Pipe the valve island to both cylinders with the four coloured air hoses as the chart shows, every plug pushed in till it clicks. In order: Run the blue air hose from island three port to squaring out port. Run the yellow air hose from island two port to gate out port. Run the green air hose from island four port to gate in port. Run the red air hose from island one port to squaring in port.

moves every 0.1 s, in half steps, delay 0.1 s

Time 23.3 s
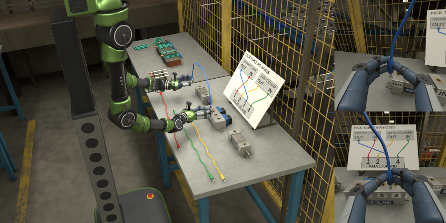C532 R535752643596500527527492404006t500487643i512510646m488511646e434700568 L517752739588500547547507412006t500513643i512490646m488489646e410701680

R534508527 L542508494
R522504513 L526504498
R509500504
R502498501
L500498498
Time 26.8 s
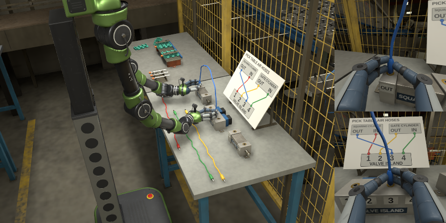C532 R544761652597497526526493404006t500488643i512511646m488511647e450700582 L529761738588497547547506412007t500513643i512489646m488489646e426698692

R500516500
R500506498 L500508498
R500496498 L500496498
R500494498 L500494500
hold
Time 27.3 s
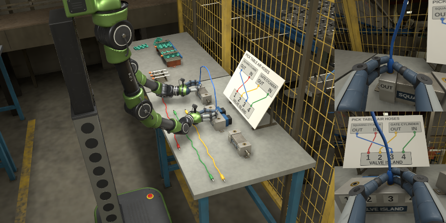C532 R544762652597498526526493404006t500488643i512511646m488512647e449700582 L529762738588498547548506412006t500513643i512489646m488489646e425699691

hold
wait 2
Rt500528484 L500498500t500472484m500524487
R500498500t500520490i500483492m500482491 Lt500480490i500516491m500517491
Rt500503498i500498497m500497497 Lt500496499i500501498m500502498
Rt500491502i500509500m500509500 Lt500508502i500491500m500491500
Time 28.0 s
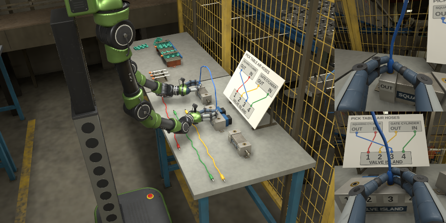C532 R544761652597499526526493404006t500488643i512511646m488512647e448700580 L529762738588499547547506412007t500513643i512489646m488489646e424699690

R498496499t500489502i500511500m500510500 L498496500t500510503i500489501m500490501
R493496496t500489503i500511501m500510500 L493494498t500511503i500489501m500490501
R478494487498500500500t500495501i500505500m500505500 L478492487t500506501i500495500m500495500
R461492477496496501500t500499500i500501500m500501500 L463490476503504503500t500501500i500499500
R454488466487490505500t500501500 L455488470507510513500
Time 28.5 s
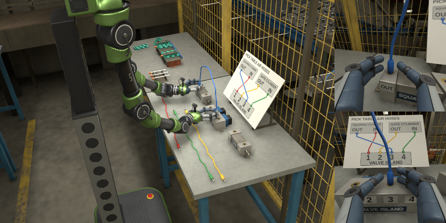C532 R543761652597499526526492404029t500476646i512522646m488522646e446700579 L528761738588498547547506412029t500524646i512478646m488478647e422700689

R458488457480484509500 L455486468513516519500m500501500
R469488450474484513500 L462488470515520525500
R477490448472484513500 L468490473517520527500
R482490445470482514500 L473492474518522529500
R484490438469480514500 L474492470518524531500
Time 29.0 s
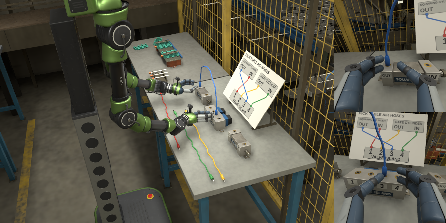C532 R535759643593510535536481409027t500477646i512522646m488522646e431700568 L520759731592508537535520409028t500523646i512478646m488479646e410701679

R484492421465478517500 L470492464521528534500
R485492407460476520500 L471490458522530538500
R488494394456474523500 L470490454525532541500
R492496388454472524500 L473490451525532543500
R497498383454472524500 L477492450525534543500
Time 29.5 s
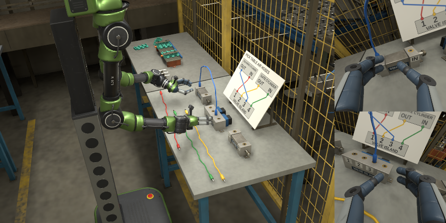C532 R532757627583532545555465424027t500477646i512522646m488522646e419698568 L514758722594528520508540409027t500523646i512478646m488479646e403700673

R503498380454472522500 L481496449525534543500
R506498377454472522500 L483498449525534543500
R507500374454472524500 L484498444525534543500
R511500371454472524500 L485500442525534543500
R513502371454472524500 L487502441527534543500
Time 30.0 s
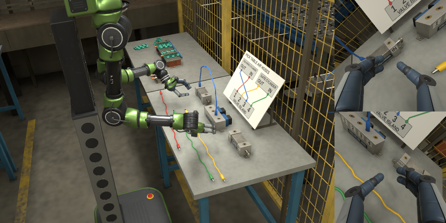C532 R532757603567558546574455449027t500477646i512522646m488522646e424700575 L510757712585552507474553419027t500523646i512478646m488479646e399700672

R515504370454472522500 L489504441527534543500
R515506370456472521500 L491506440525534543500
R517510372454472516500 L491510440525534543500
R516514374453472512500 L491514440525534543500
R515520381452470512500 L492518442525534543500
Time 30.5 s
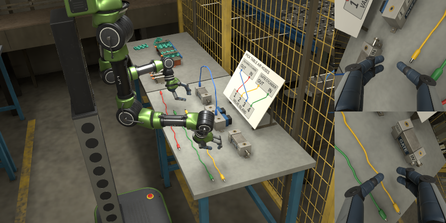C532 R534759574547581534588457481027t500477646i512522646m488522646e441701573 L507759699564577500438552442027t500523646i512478646m488479646e403700677

R515522389452470516500 L492522444525532541500
R514526408458472521500 L493524454522528538500
R511526431467476523500 L491526463519524532500
R507524455475482523500 L492524475513520526500
R503520472483488521500 L491522482509514518500
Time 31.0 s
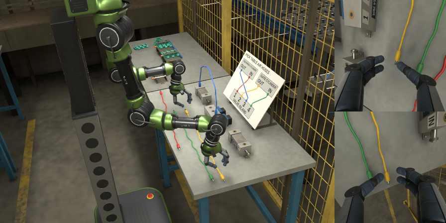C532 R537765547530595511594469516027t500477646i512522646m488522646e454699568 L504765686536593505412536470027t500523646i512478646m488479646e414701680

R500516485 L491518490505508511500
R498514492 L490516494
hold
R496504499
hold
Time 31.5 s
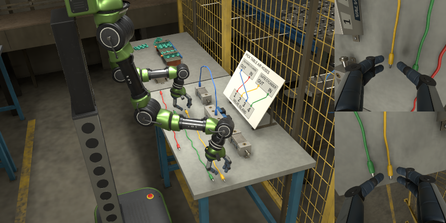C532 R537769542521598505595479522027t500477646i512522646m488522646e460698567 L503769684528596507407529478027t500523646i512478646m488479646e417700680

R499500502 L498500500
hold
L498500500
hold
hold
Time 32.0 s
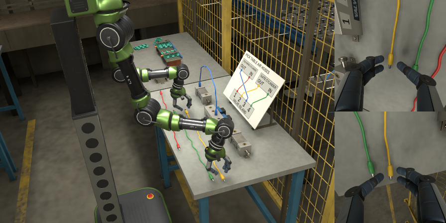C532 R537769543521598505595479523027t500477646i512522646m488522646e460698567 L503769684528596507407529477027t500523646i512478646m488479646e418700680

hold
hold
R497498503 L497500503
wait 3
R505512503497500511500 L508512500498500509500
R512526505495500522500 L516526500496500516500
R514536507494500524500 L519534501495500522500
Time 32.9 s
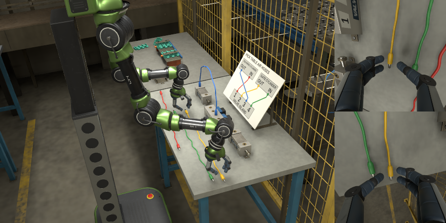C532 R537769543520598505595479523027t500477646i512522646m488522646e461698567 L503769684528596507407529477027t500523646i512478646m488479646e418700680

R509536504495500522500 L513536503496500524500
R502530501 L504528501495500520500
R496520501t500505500i500497500m500496500 L498520500496500516500t500496500i500504500m500504500
R494512500i500496500m500495500 L496514501t500495500
R494508501t500505500i500496500 L496512501500500506500i500505500m500504500
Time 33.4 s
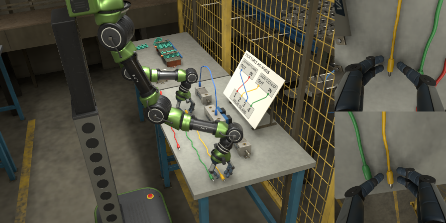C532 R539777544506600502597494523027t500477646i512522646m488522646e472694565 L506776684513599503404513477027t500523645i512478646m488479646e431698681

R498508500t500505500i500496500m500495500 L499512502499500504500t500496500i500505500m500504500
R502510501t500505500i500496500m500495500 L503514503t500496500i500505500m500504500
R505510503500500500500i500496500m500495500 Lt500497501i500505500m500504500
Rt500504500i500496500m500495500 L505514503500500500500t500497501i500505500m500505500
Rt500498501i500496501m500500499 Lt500498501i500505500m500505500
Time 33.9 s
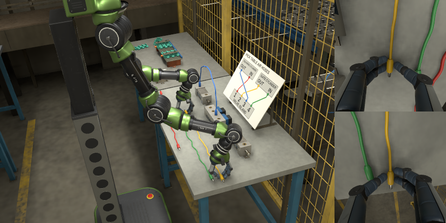C532 R538777543505600501597494523012t500486645i512515646m488514647e473694565 L505777684508600502403508477012t500515644i512486646m488485646e435697681

R500510502i500496500m500500499 Lt500496499i500504499m500504499
Ri500498500 Lt500484493i500513494m500513494
Rt500511495i500492496m500489496 Lt500473484i500522488m500522488
Rt500523488i500483491m500480492 Lt500471483i500524487m500524487
R500508502t500532481i500476487m500474487 L500508502i500524487
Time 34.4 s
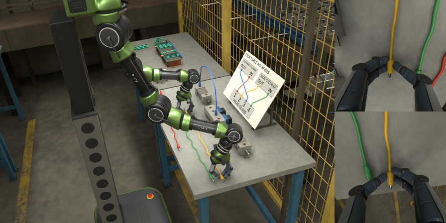C532 R539777543505600501597495523010t500486644i512512646m488513646e473694565 L505778684507600501403507477007t500513643i512489646m488488646e436697682

R503496505503502497500t500529483 L500496502499496490500
R506482509507506494500 L500484502498492482500
R509466512516512483500 L502468501491486473500
R508452515526518473500 L500454502484480469500
R504448517533524467500 L496450501478474469500
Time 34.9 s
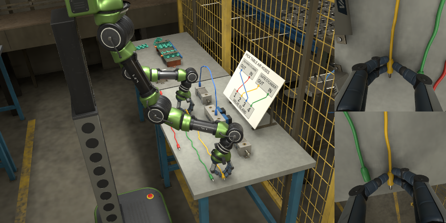C532 R540776545508600505598491520006t500488643i512511646m488512646e471695565 L506776684515599500405515473006t500512643i512489646m488488646e430699681

R505452519537528466500 L497452503474472470500
R508458523540530469500 L500458502473470468500
R510462524541530473500 L504462501474470463500
R511466526544530479500 L504468499473468459500
R509468529545530482500 L504470499475468457500
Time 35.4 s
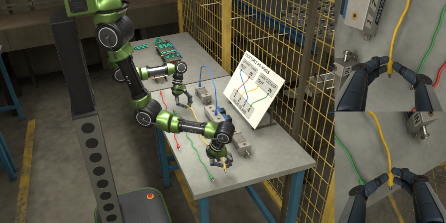C532 R542766549532591524595467497006t500488643i512511646m488512646e460698565 L507766684537592489417528452006t500512643i512489646m488488646e415701681

R507470529545528482500 L503472497475468457500
R503472530545528482500 L503474495475468457500
R504476532545528480500 L502476493473468457500
R505478536542530477500 L506478492473468457500
R505480538541530475500 L508482490473468457500
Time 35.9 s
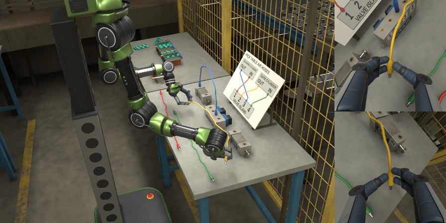C532 R545759556554572544584462461006t500488643i512511646m488512646e455699565 L509759683569571486445539426006t500512643i512489646m488488646e399700676

R506482540541532473500 L510484489475468457500
R504484542543532473500 L509486487475468457500
R504486547543530473500 L511486485475468457500
R504488548543530473500 L514488482473468457500
R504488550541530473500 L516490482473468459500
